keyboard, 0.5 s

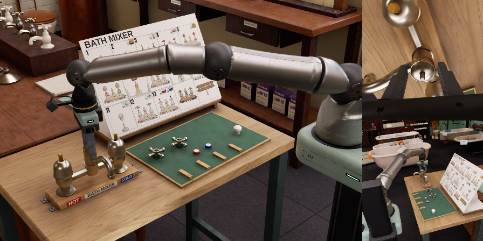R -273 721 1219, 0 100 0, -40 0 92, 45. Base. Camera 1680, -1 47 89, 100 1 0

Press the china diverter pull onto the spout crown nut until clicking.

> d16 r38 w11 q4
